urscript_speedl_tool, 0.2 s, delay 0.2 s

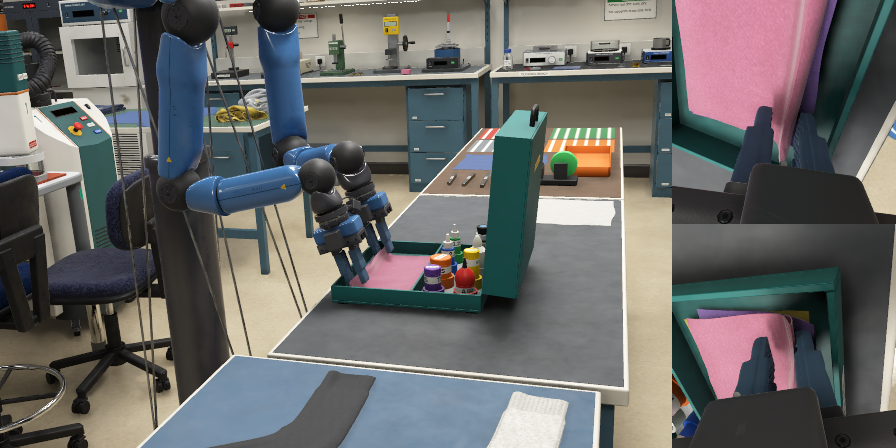R 9 545 1489, 31 95 -11, -90 32 31, 20. L 73 544 1673, 31 95 -10, -89 32 31, 20. Base. Camera 586, -2 28 96, 100 6 0

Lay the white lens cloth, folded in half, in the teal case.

speedl(in_tool([0.001, -0.008, -0.064, 0.01, -0.02, 0.01]), a=5) # right
rq_move(201) # right
speedl(in_tool([-0.004, -0.008, -0.058, 0.03, 0.02, -0.01]), a=5) # left
rq_move(201) # left
set_base([0.000, 0.000, 0.00])
